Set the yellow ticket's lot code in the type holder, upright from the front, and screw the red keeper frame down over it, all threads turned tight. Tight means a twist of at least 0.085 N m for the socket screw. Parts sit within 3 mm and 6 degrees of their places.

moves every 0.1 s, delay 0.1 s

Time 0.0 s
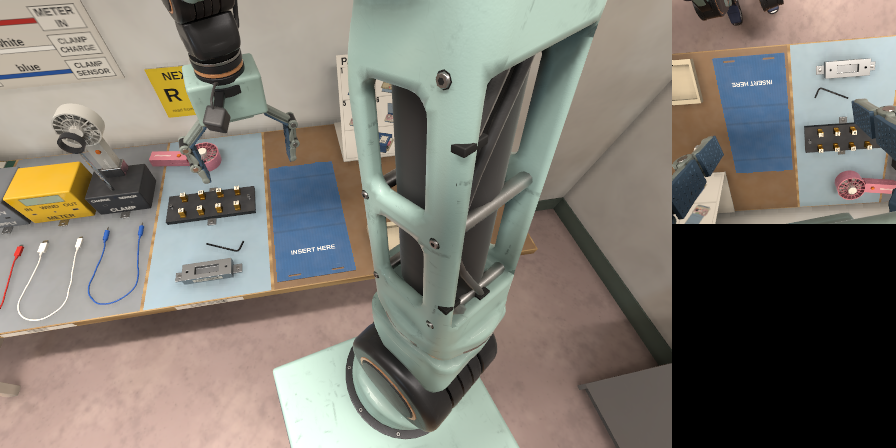C556 R464607349500600499406500465138e510500284

hold
B500501500
B501505500
B502511500
B504516500
B505520500
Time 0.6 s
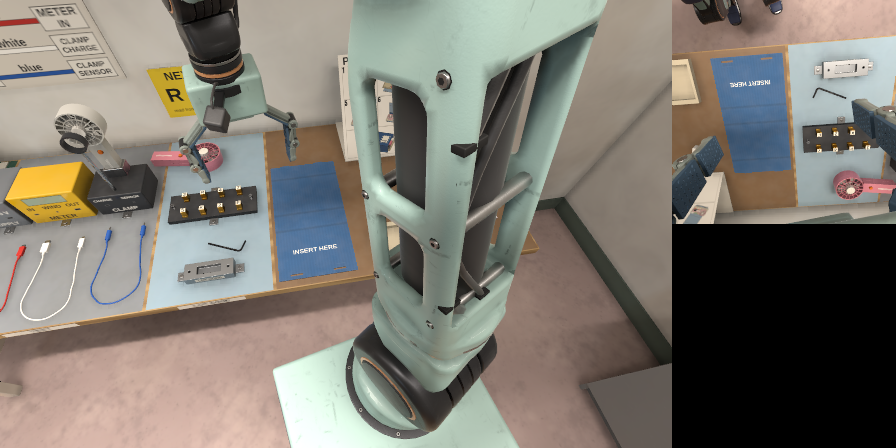C556 R463607349500600499406500465138e510500284

B505524500
B506528500
B506531500
B507534500
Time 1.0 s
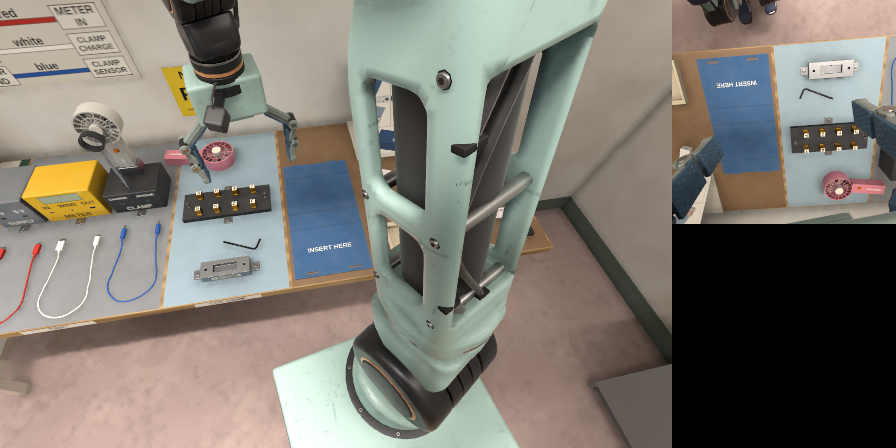C556 R464607349500600499406500465138e509500284

B507535500
B508536501
B508536501
B508535500
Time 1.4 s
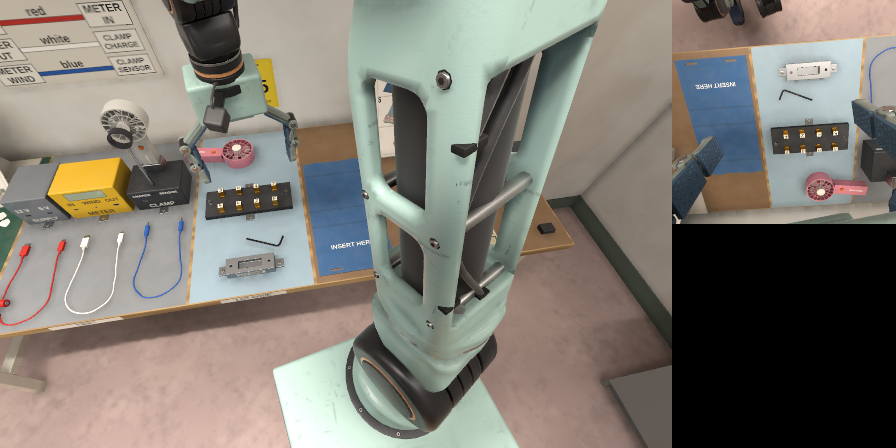C556 R464607349500600499406500465138e510500284

B507534500
B507533500
B506530500
B505525500
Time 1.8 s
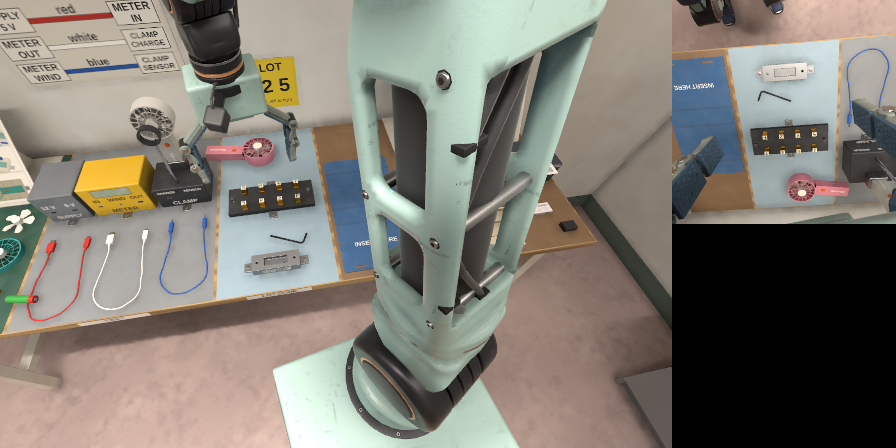C556 R464607349500600499406500465138e508500284

B504521500
B504517500
B503513500
B502508500
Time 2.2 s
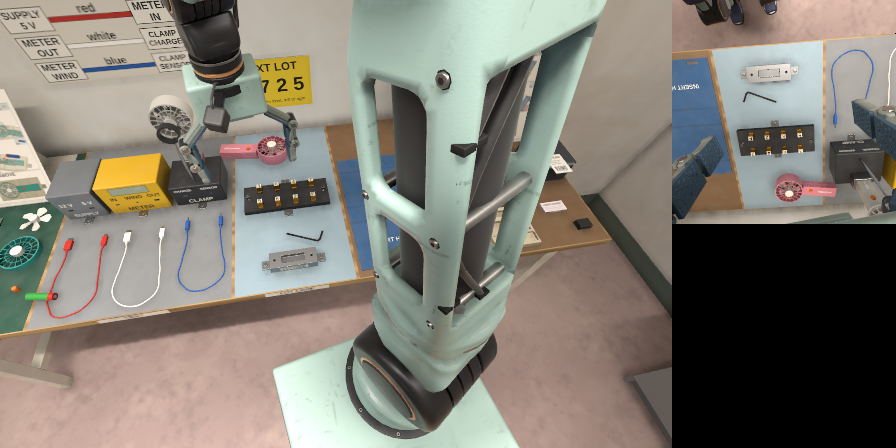C556 R464607349501600499406500465138e510500285

hold
hold
R500501501500501500460
R500504504500504500460
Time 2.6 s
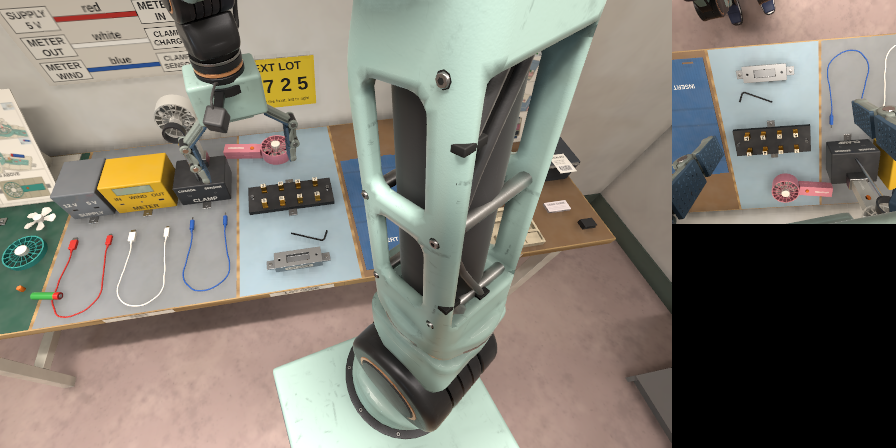C556 R464607349501600499406500465138e510500284

R500508509500508500460
R500512515500513500460
R500516519500516500460
R499518520500518500460
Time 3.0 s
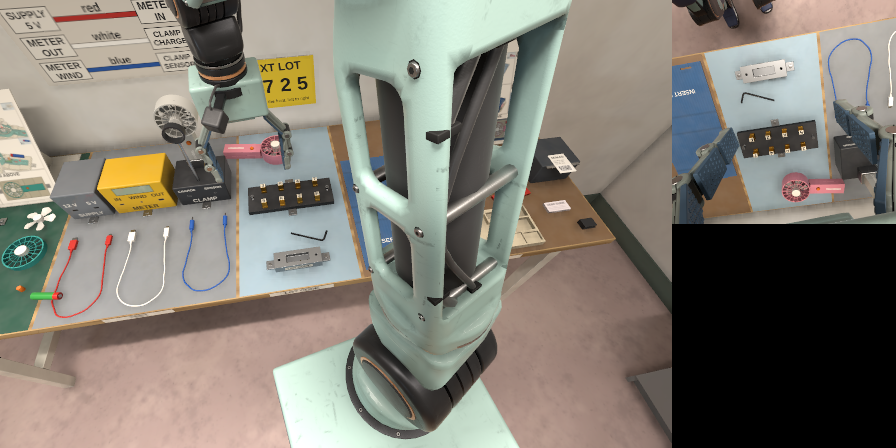C556 R464609352501600499404500474109e508501288

R499519521500519500460
R500518521501519501460
R500518521501519501471
R500518520501519500500
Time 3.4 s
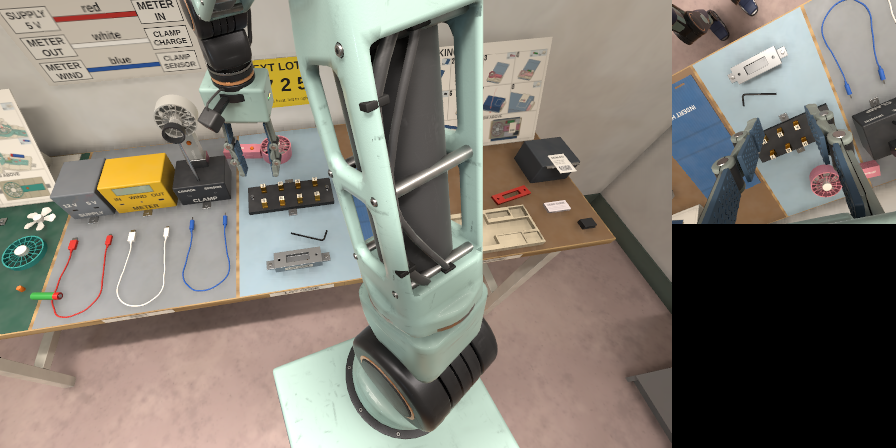C556 R463618362500600499400501505044e502505296

R500518521501518500500
R499518521500518500500
R500518521500519500500
R500519521501519500500
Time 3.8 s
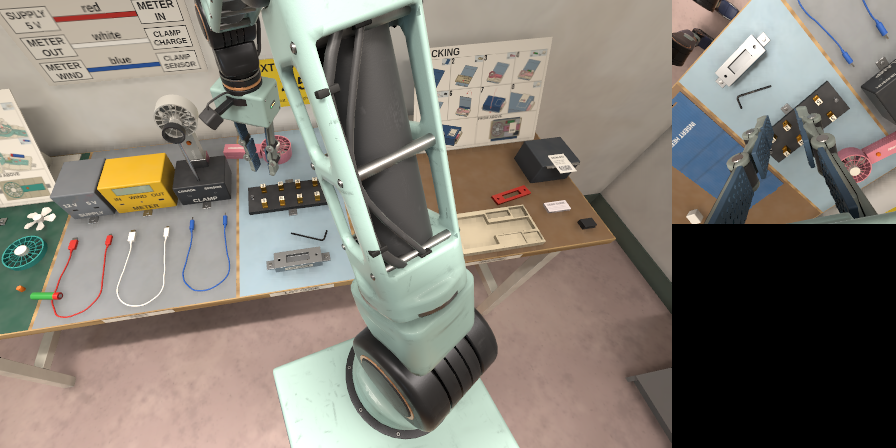C556 R463626371500600499406501533029e496510304

R500518520501519501500
R500517520501519501500
R500518521501519500500
R499519521501518500500
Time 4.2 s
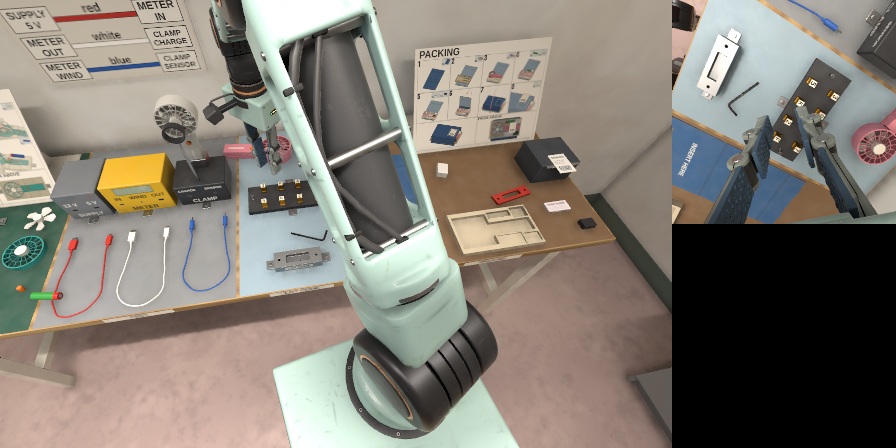C556 R463634380500600499420501559029e490516312

R499519521500518500500
R500518521501518500500
R500518521501519501500
R499517520501519501500
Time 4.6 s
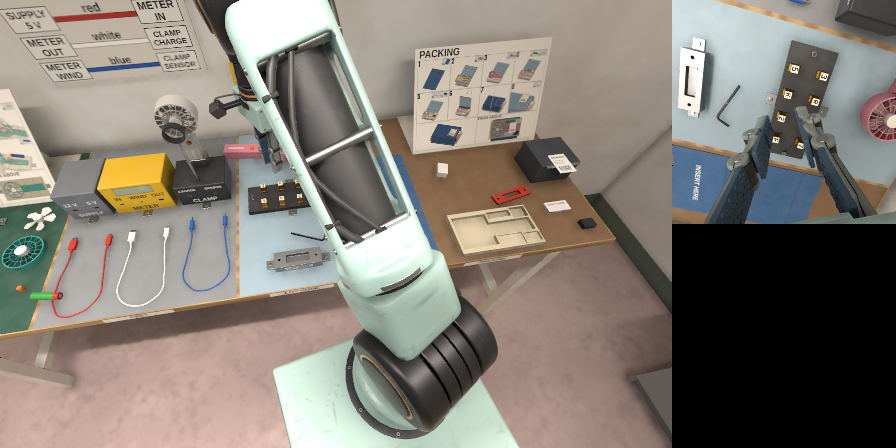C556 R463642388501600499437501577029e485525320

R501518521501519500500
R500519519501519500500
R499520517501518500500
R499524515501515500500
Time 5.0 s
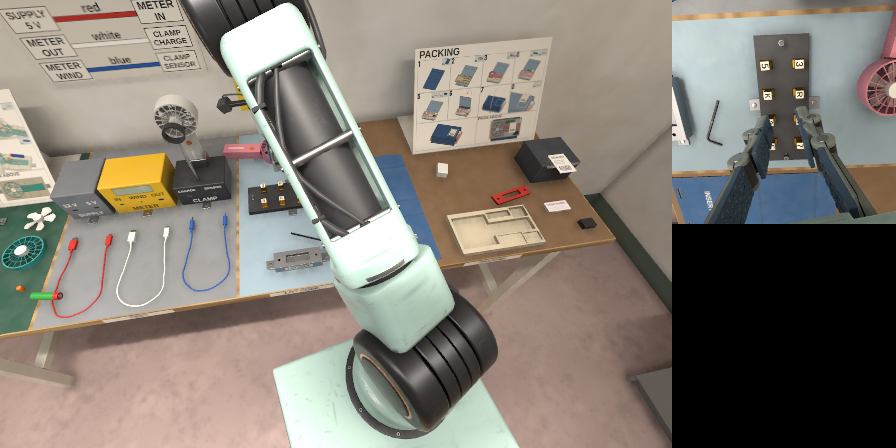C556 R463651398500600499465501594029e481534326

R499528513500511501500
R500530509500506501500
R501528505501502500500
R500518502
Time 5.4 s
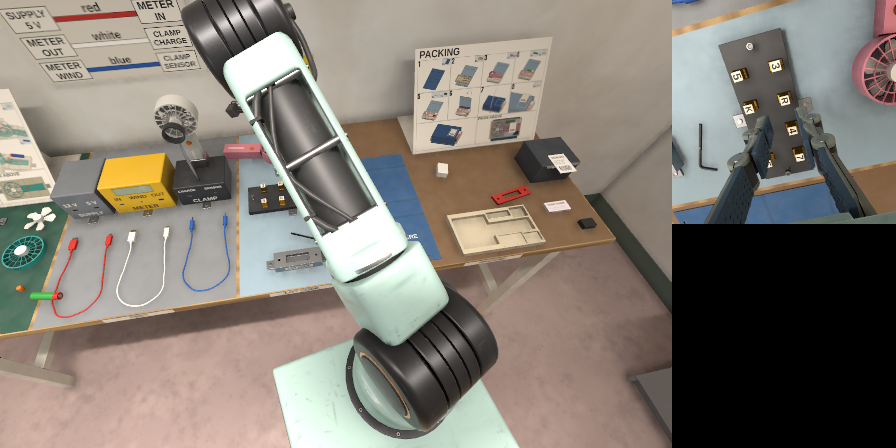C556 R462663404500600499482501598029e479544333

hold
R500499500
hold
R500501500
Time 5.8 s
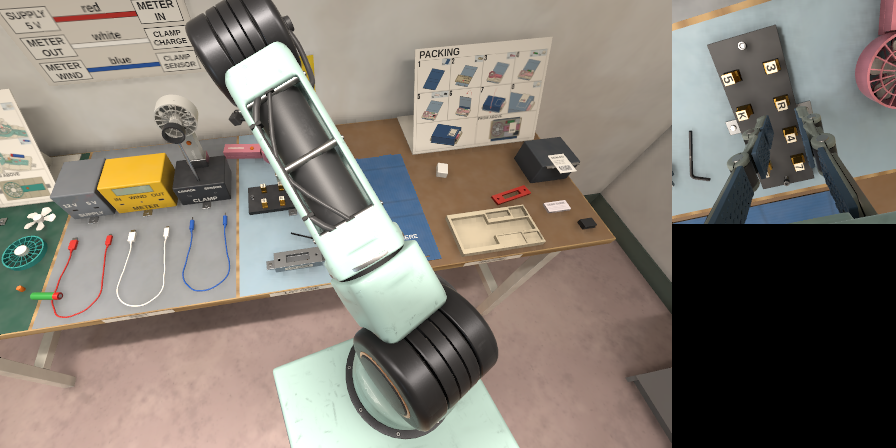C556 R462667404500600500482500598029e478546334

R499508499
R499516499
R499519499
R499519499500500501500
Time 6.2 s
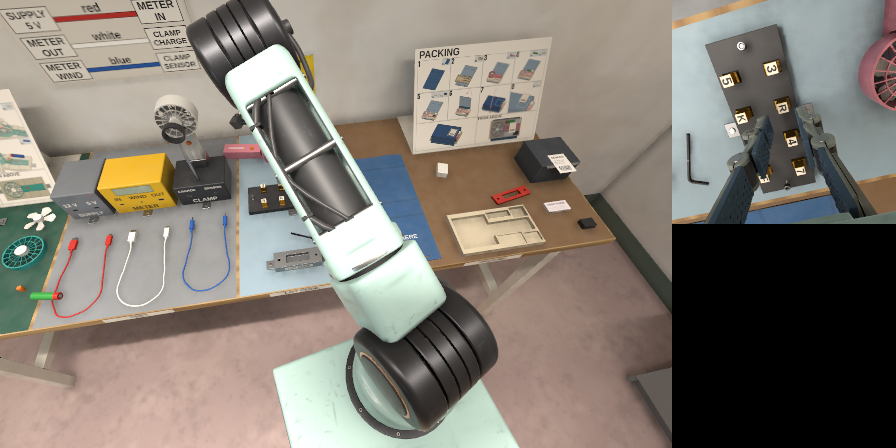C556 R462669404500600500482500598029e477548335

R499517500
R500514500
R500508500
hold
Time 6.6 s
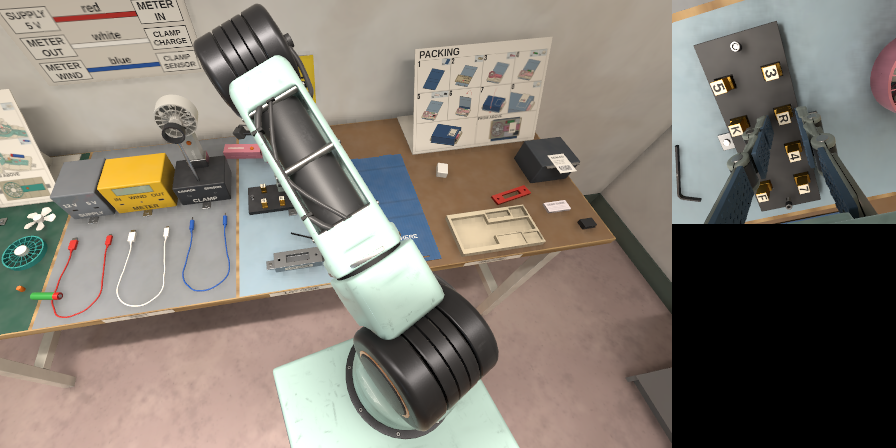C556 R462678404499600500482500598029e477552337

hold
R500500500500500500471
hold
hold
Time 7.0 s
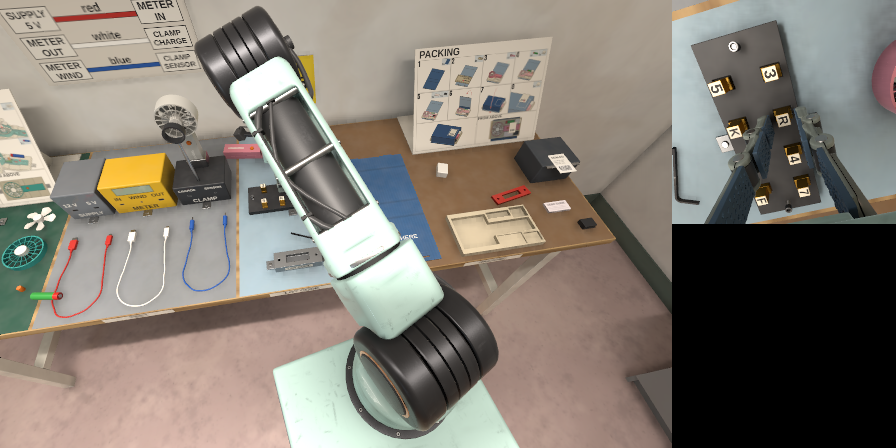C556 R462679404499600500482500598024e477553337

hold
hold
hold
hold
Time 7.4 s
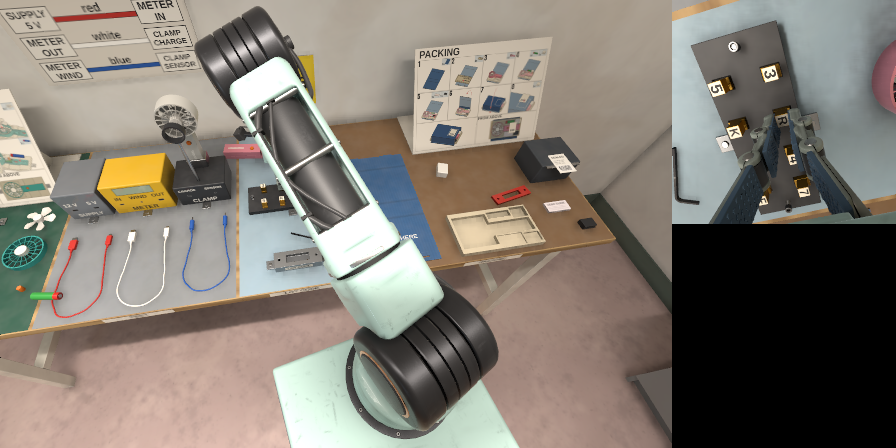C556 R462679404499600500482500598013e477553337

hold
R501496500
R501489499
R500476498
R501468494
R505476475
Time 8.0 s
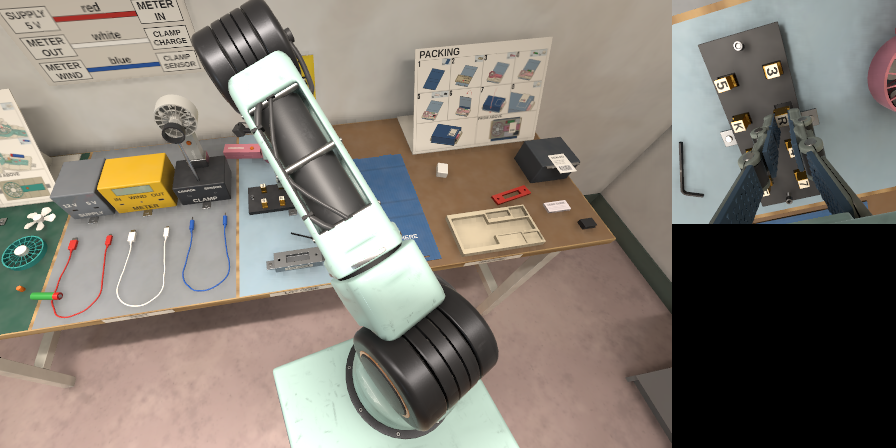C556 R462673403499600500482499598013e478549335

R508490455
R509498447
R510500446
R510501446
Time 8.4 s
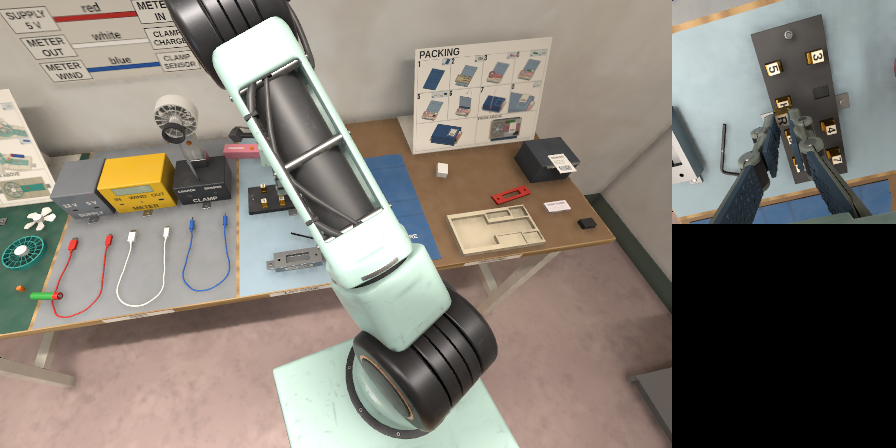C556 R465667387499600501482499598013e479534326

R510501446
R510501445499500499500
R510501445
R509502449
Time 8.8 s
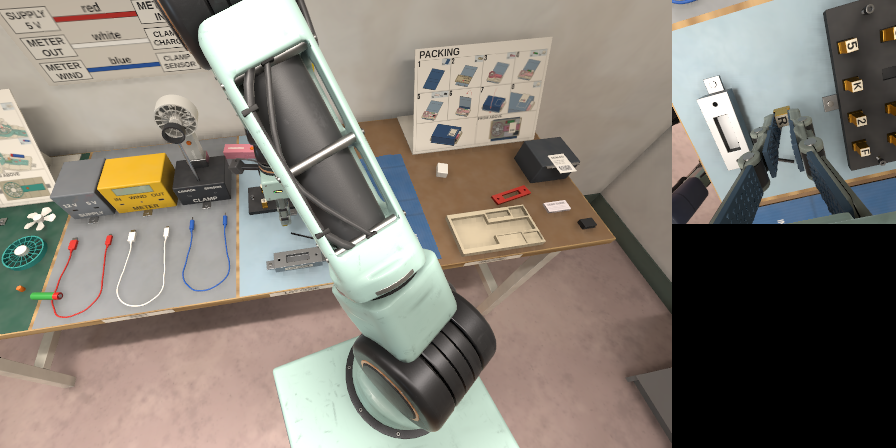C556 R470667363499600501483499598013e481524315

R508504456
R506511472
R502516489
R500512497
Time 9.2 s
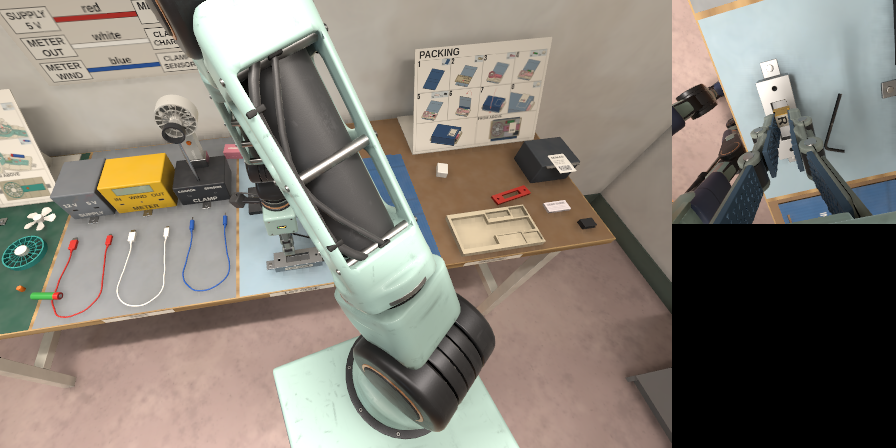C556 R473670345500600501482499598013e482519310

hold
hold
hold
hold
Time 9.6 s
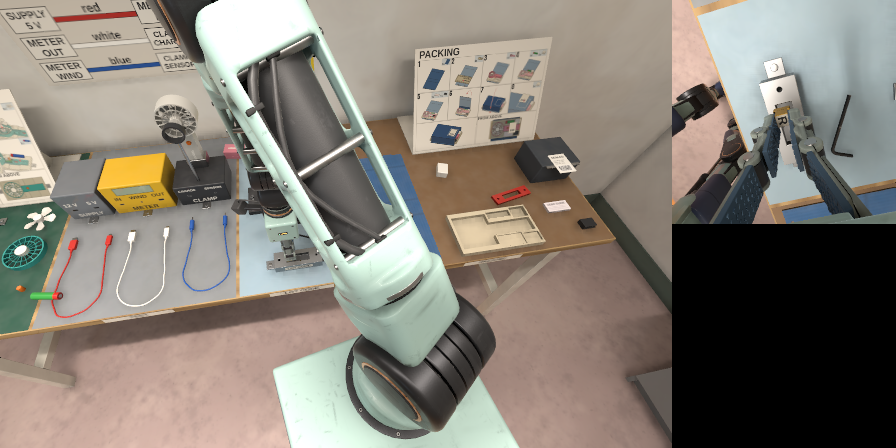C556 R474673344500600500483500598013e481521312

hold
R500502501
R500504501
R500505501
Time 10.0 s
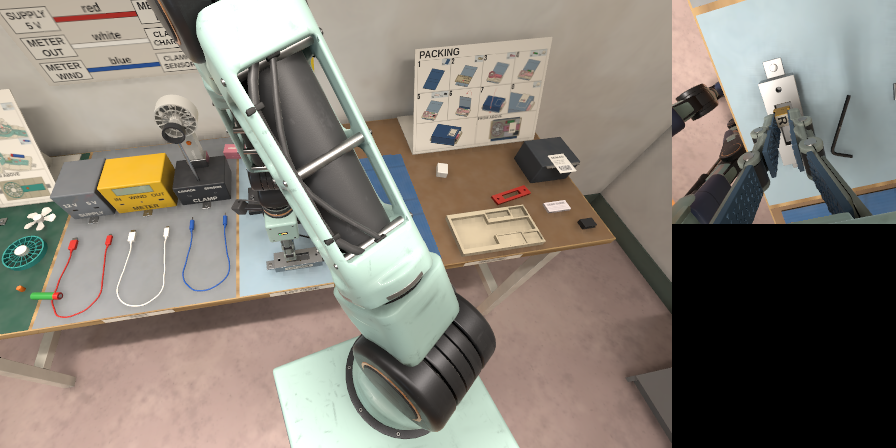C556 R474673344500600500483500598013e481521312

R500505501
R500505501
R501505500500501500500
R501505500
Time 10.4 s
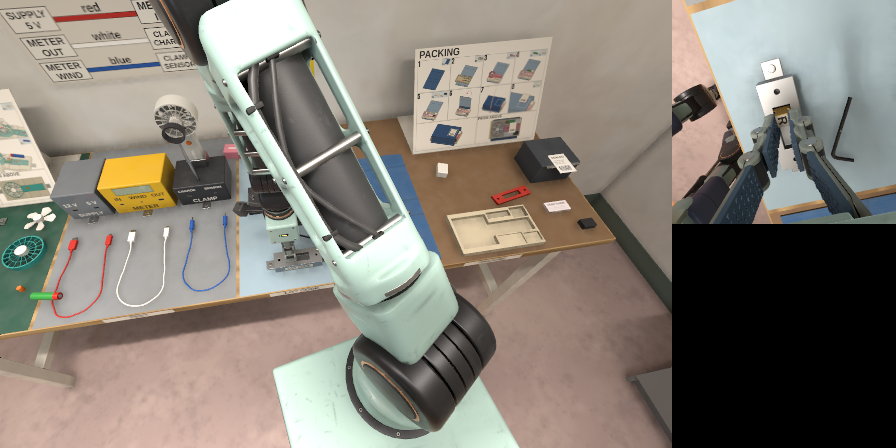C556 R474675344500600500482500598013e481523314

R499505500
R499505500
R499504500
R500500500
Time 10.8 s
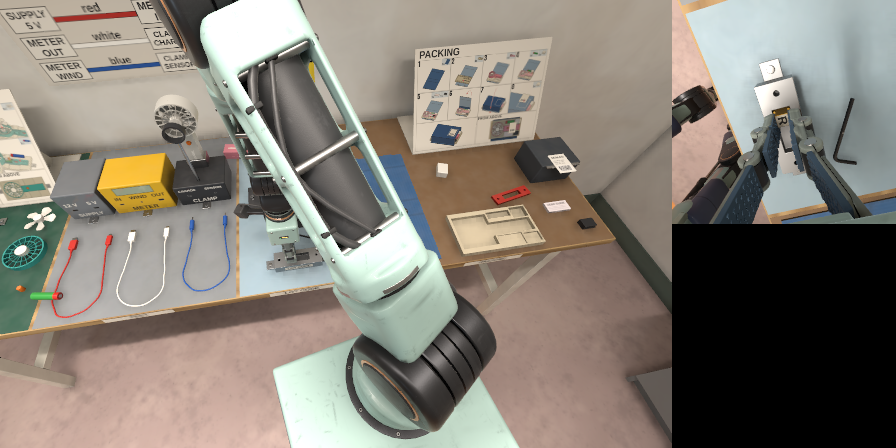C556 R473677345500600500483500599013e480524316

hold
hold
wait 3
R499500499500500500517
hold
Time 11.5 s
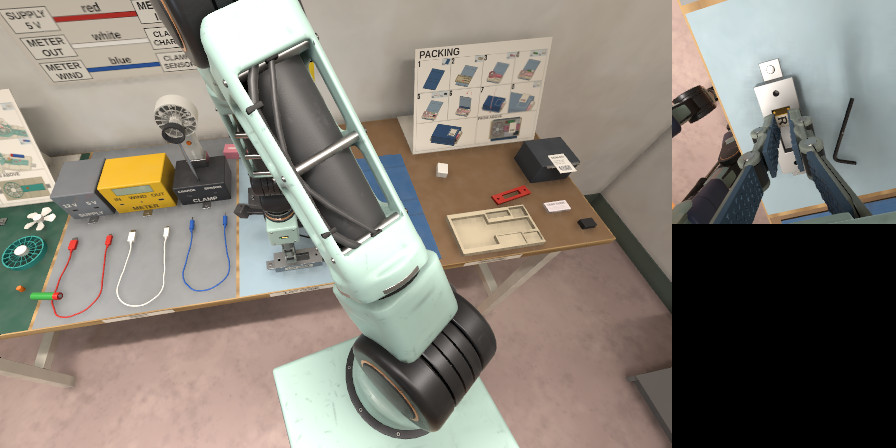C556 R474677345500600500483500599013e480524315

hold
hold
hold
hold
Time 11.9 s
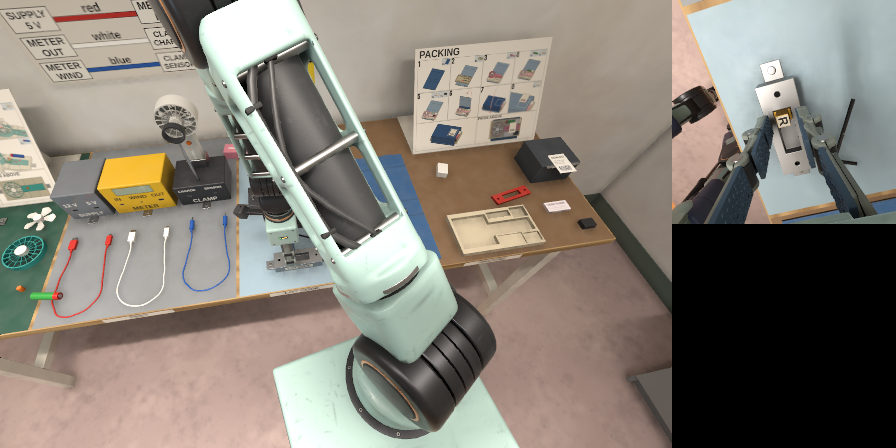C556 R473677344500600500483500599030e480524315

R500498500
R500491500
R501485504
R504486515
R506490527
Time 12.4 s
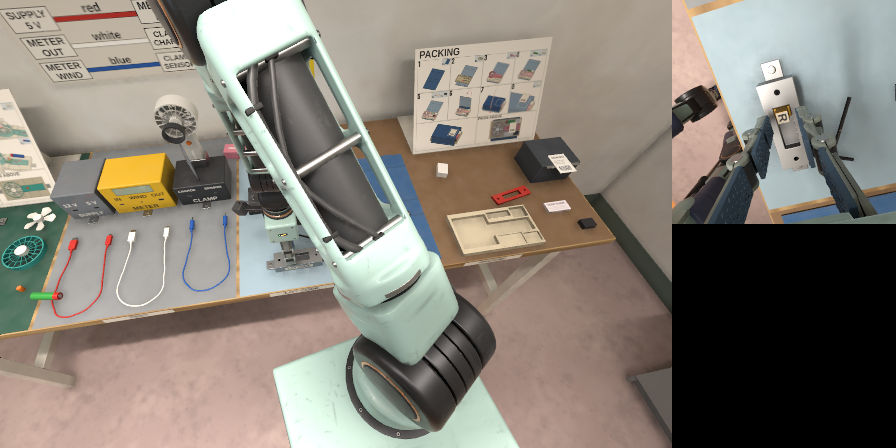C556 R474674345500600500483500599030e481522313

R508496538
R509499545
R510500547
R511500548
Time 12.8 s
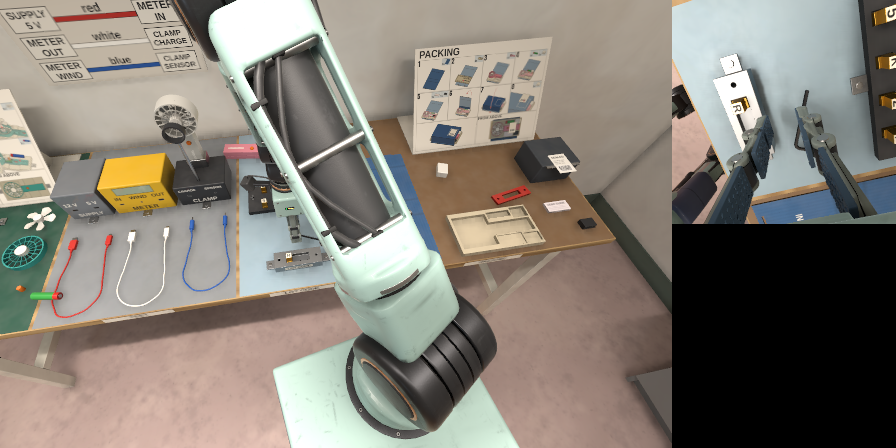C556 R476671358500600500483500599030e483524318

R511500548
R511500548
R510500547501499500500
R509500546
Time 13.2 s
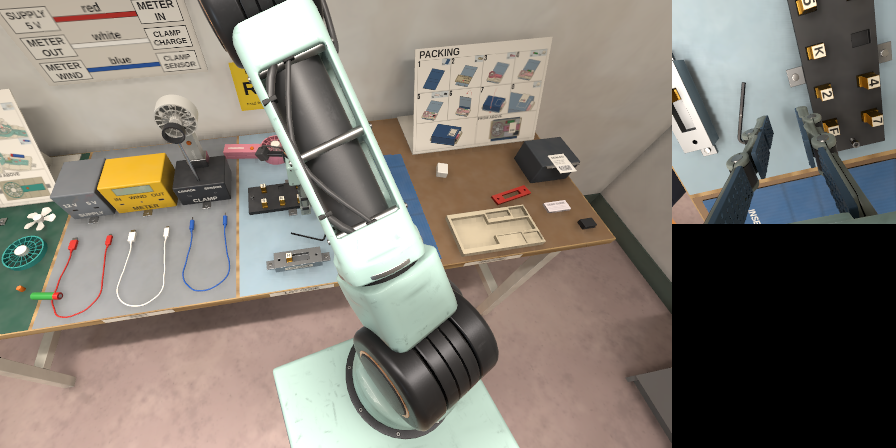C556 R481671379500600499483501599030e485532328

R510500547
R510501543
R508505535
R505507523
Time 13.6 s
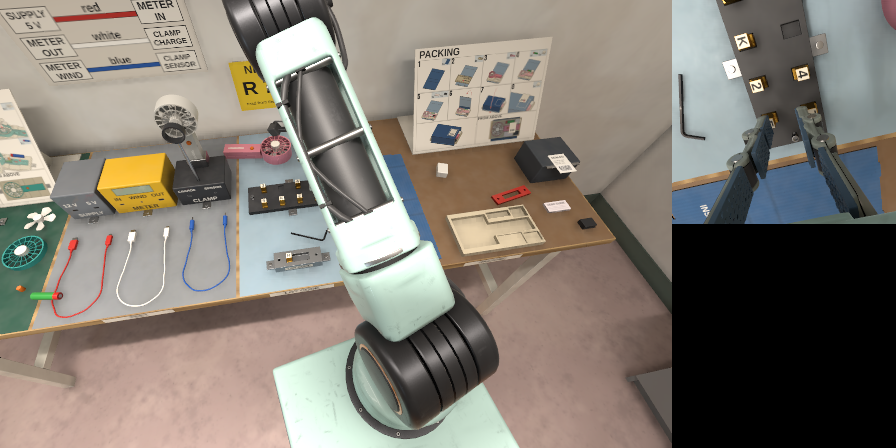C556 R485671402500600499482501598030e488542337

R502504511
R500501503
hold
R500500500500500500500
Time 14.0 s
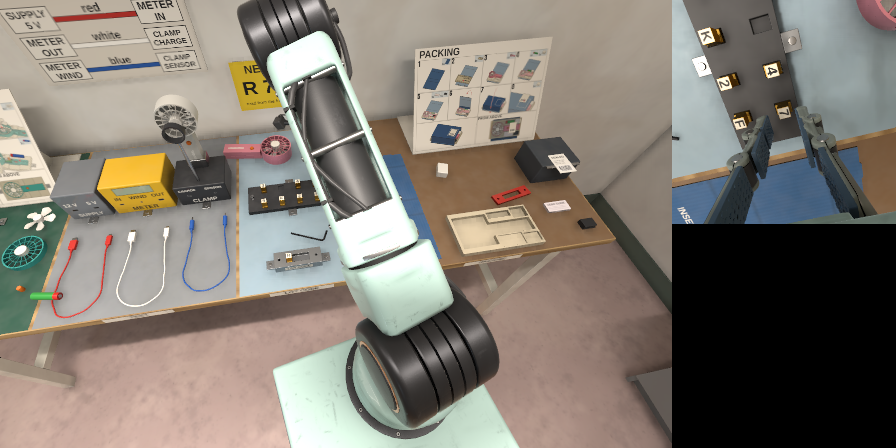C556 R487673408500600500482500598030e489546341

R500500500
hold
R500502500
R500506500
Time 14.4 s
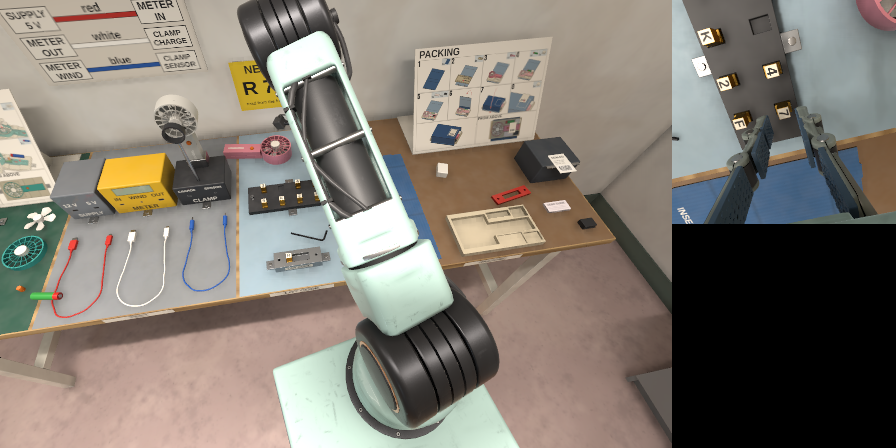C556 R486673408500600500482500598030e489546341

R501511501
R500513501
R500513500
R500507500501500500500
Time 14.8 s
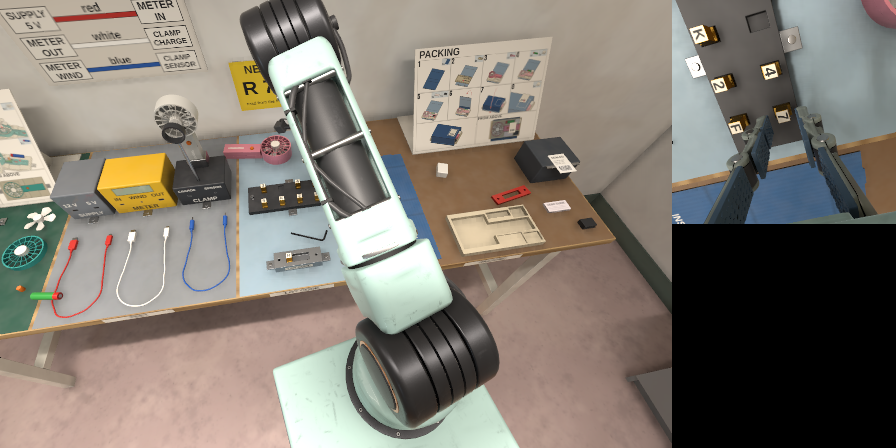C556 R487677408500600500482500598030e489549342

hold
hold
R500500500500500500470
hold
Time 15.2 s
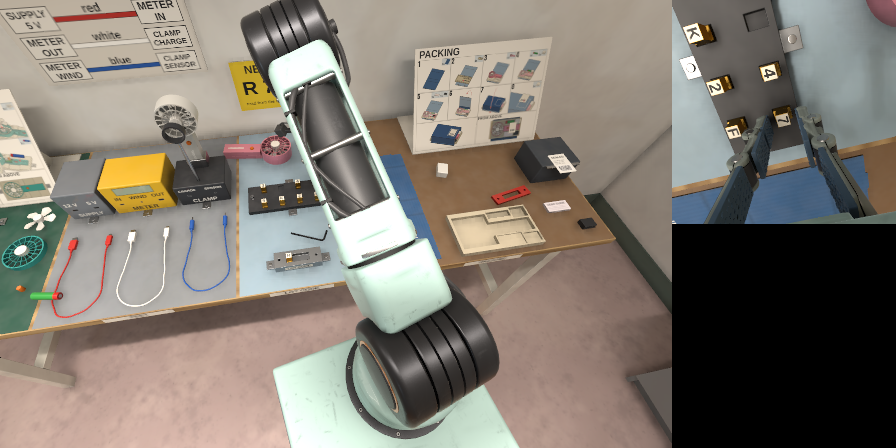C556 R487679408500600501482499598030e489550343

hold
hold
hold
hold
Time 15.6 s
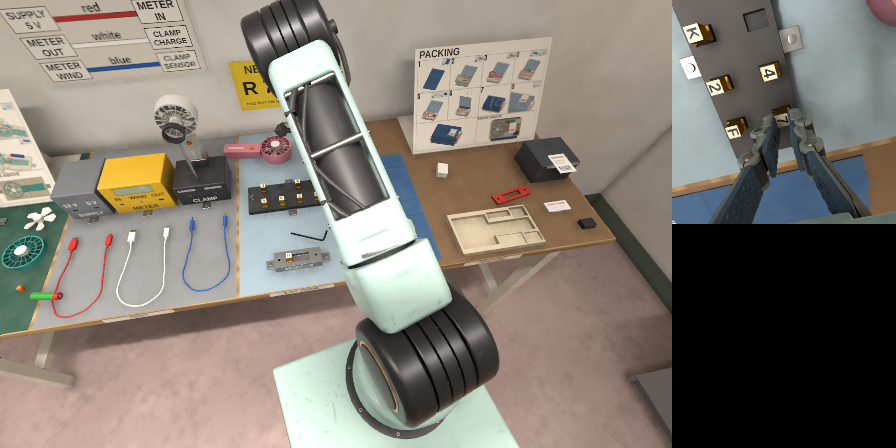C556 R487679408500600500482500598013e489550343

hold
hold
R500495500
R500489500
R500478499
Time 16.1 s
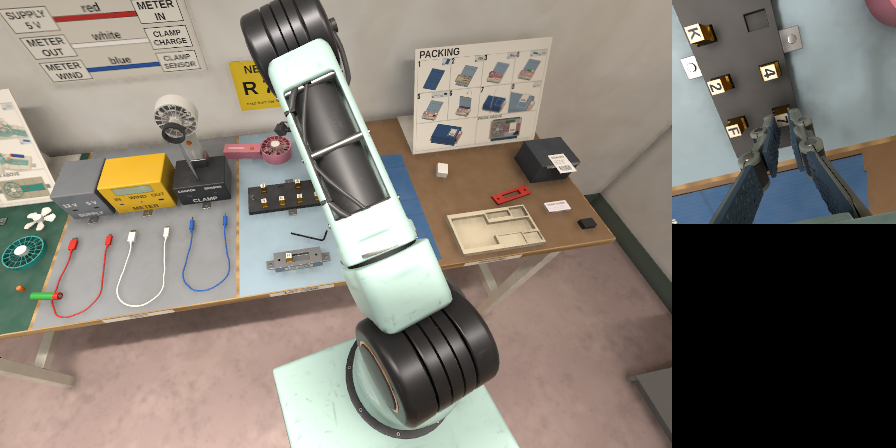C556 R487678408500600501482499598013e489550342

R499472495
R496477479
R494489461
R493497452
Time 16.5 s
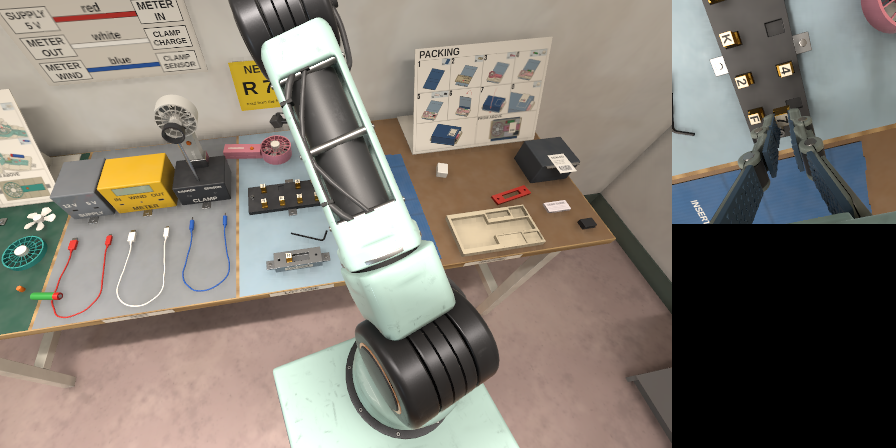C556 R486668402500600501482499598013e489541337

R493500451
R493501451
R492501451
R492501450
